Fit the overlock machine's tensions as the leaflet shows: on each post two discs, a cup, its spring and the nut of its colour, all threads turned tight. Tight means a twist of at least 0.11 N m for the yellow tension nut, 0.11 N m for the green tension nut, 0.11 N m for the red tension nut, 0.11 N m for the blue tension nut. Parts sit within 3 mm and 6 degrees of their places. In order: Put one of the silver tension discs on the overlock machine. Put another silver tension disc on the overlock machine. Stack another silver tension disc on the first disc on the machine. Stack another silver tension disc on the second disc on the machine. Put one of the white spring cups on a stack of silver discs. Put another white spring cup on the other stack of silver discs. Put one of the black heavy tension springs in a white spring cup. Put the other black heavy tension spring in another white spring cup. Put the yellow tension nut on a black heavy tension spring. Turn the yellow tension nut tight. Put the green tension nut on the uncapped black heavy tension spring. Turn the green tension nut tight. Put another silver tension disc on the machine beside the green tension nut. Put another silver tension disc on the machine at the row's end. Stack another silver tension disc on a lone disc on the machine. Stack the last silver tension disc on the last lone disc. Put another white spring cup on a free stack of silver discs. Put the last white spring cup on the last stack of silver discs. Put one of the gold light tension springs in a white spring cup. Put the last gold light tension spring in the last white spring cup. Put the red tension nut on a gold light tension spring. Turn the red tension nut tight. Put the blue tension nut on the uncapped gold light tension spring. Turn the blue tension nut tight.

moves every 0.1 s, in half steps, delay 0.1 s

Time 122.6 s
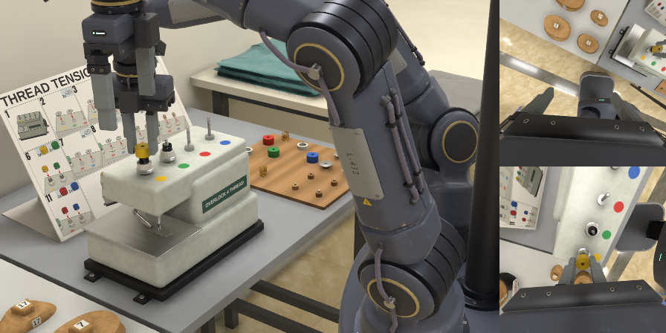C526 R450643568500600500587500451026e527572572 L458596496500600500528500596110e522563460

R503500499500608500500
R503500499500608500500
R503498499499590502500
R503498499499550502500
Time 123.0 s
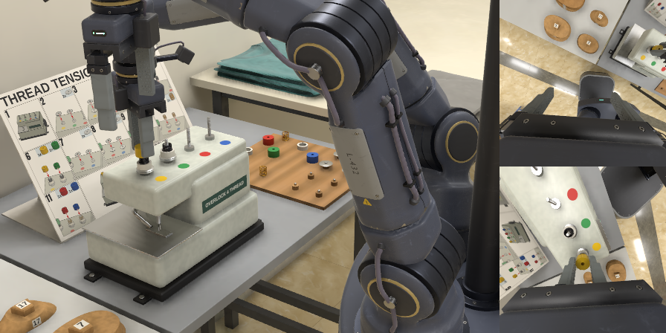C526 R450643568500600500540500408026e528572567 L458596496500600500528500596110e522563460

hold
hold
R503498499500498500510
R503498499500500500508
hold
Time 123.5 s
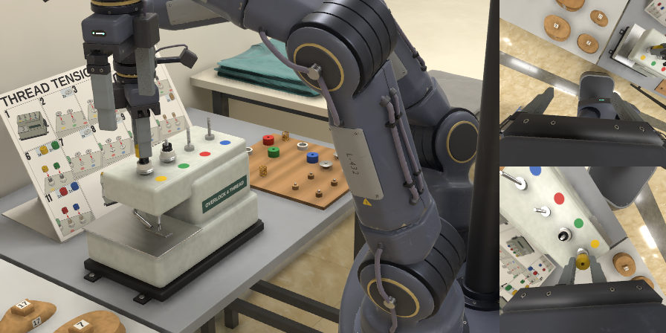C526 R450643568500600500533500406027e528572566 L458596496500600500528500596110e522563460

hold
R502500501500498500500
R501500503500486500500
R501498503500470500500
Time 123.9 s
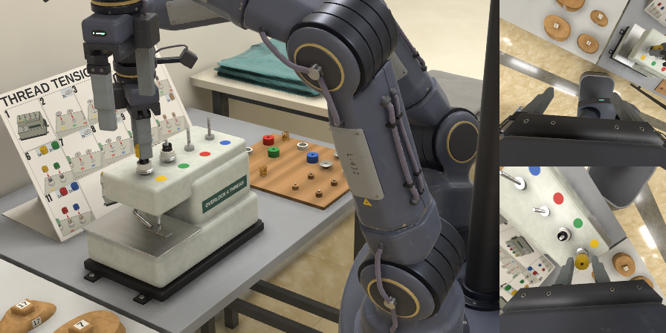C526 R450643567500600500539500408034e528572567 L458596496500600500528500596110e522563459

R504498501500440500500
R504498501500410500500
R502498501500392500500
R501498503500386500500
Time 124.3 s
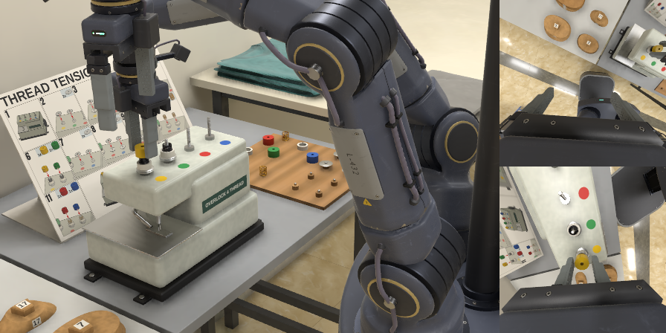C526 R450643568500600500582500443034e528572571 L458596496500600500528500596110e522563460

R502500501500388500500
R502498501500390500500
R502498501500388500500
R502498501499388502500
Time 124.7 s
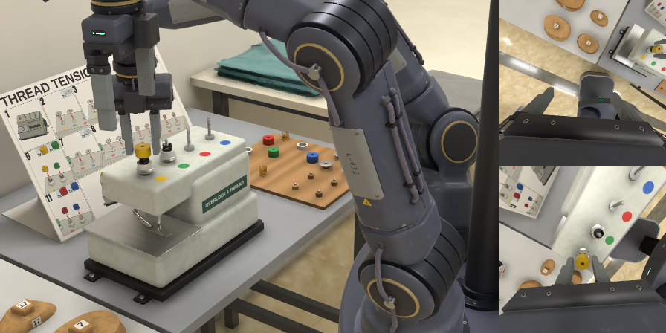C526 R450643568500600500598500520034e527573576 L458596496500600500528500596110e522563460

R502498501500388500500
R502498501500386500500
R502500501500388500500
R504500501500386500500
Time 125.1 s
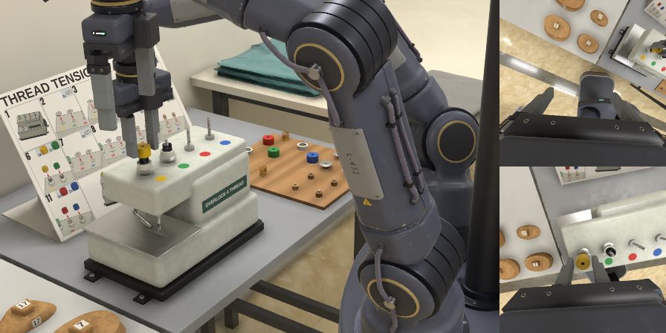C526 R450643568500600500544500590034e527573582 L458596496500600500528500596110e522563460

R504498500500386500500
R503498499500386500500
R502498501502386501500
R502500501502388501500
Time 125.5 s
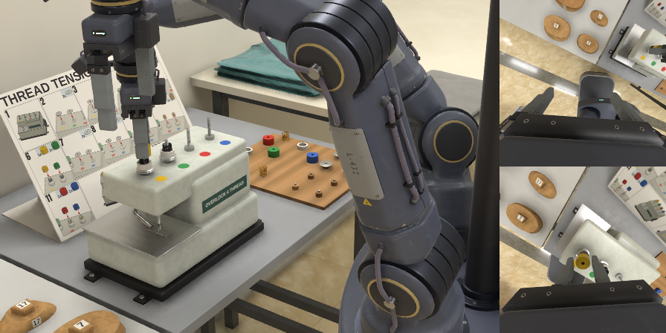C526 R450643568500600500474500597034e526575586 L458596496500600500528500596110e522563460

R502500501500388500500
R502500501500388500500
R502498501500388500500
R503498499500388500500
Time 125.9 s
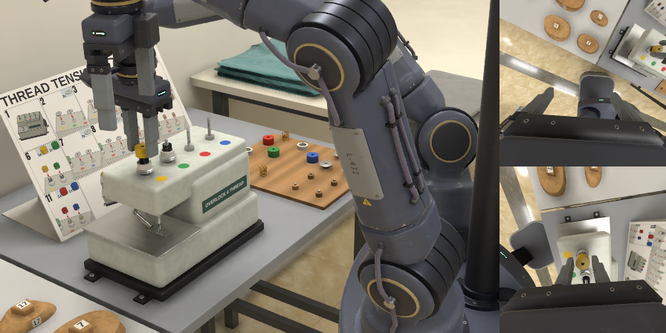C526 R450643568500600500412500547034e525577591 L458596496500600500528500596110e522563460

R502498501500386500500
R502498501500390500500
R502500501500426500500
R503500499499468502500
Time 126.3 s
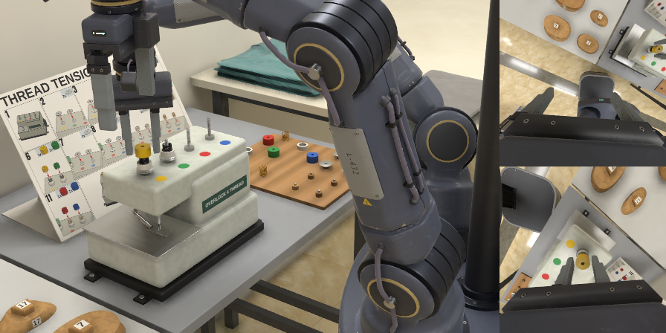C526 R450643568501600500403501475034e523579594 L458596496500600500528500596110e522563460

R503498499
R502496501500500500484
R502498501
hold
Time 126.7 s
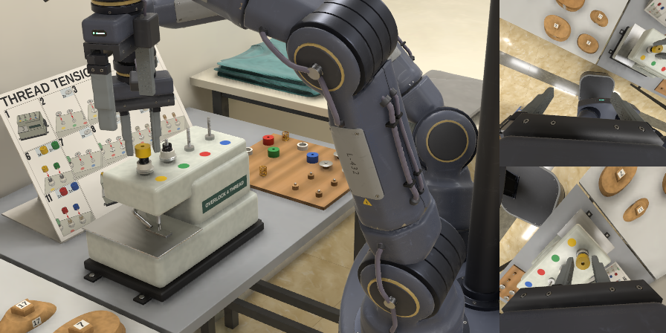C526 R450643568500600500403500474026e524579595 L458596496500600500528500596110e522563460

hold
R502500501502504501500
R502500501500534500500e500500500
R502500501500576500490
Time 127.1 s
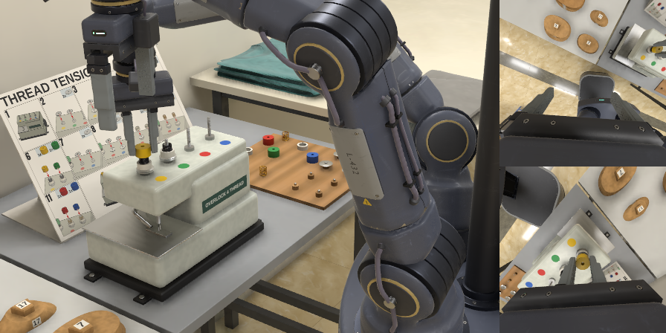C526 R450643568500600500401500484026e524579594 L458596496500600500528500596110e522563460

R502500501500600500500
R502500501500604500500
R502500501500604500500
R503500499500608500500
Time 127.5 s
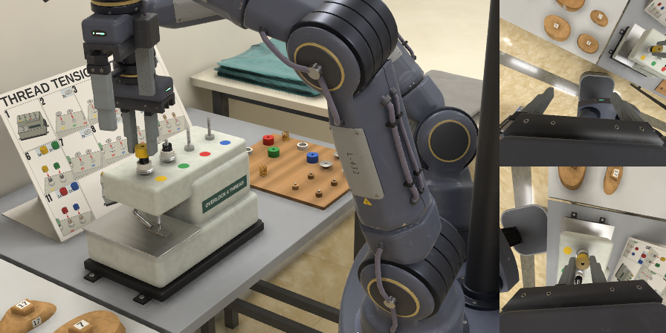C526 R450643568500600500416500554025e525577591 L458596496500600500528500596110e522563459

R503500499500608500500
R504500500500606500500
R504500500500606500500
R504500500500606500500
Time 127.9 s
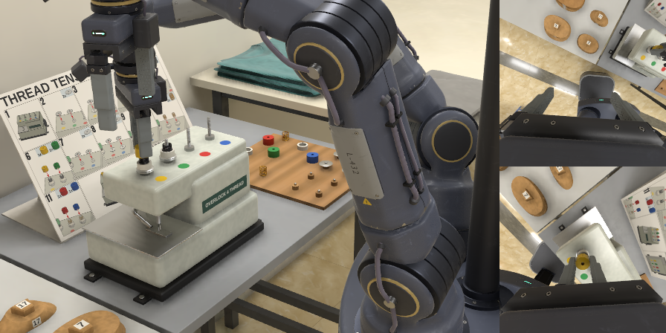C526 R450643568500600500487500599025e526575586 L458596496500600500528500596110e522563459

R504500500500606500500
R504500500500606500500
R503500499498606499500
R503500499498608499500
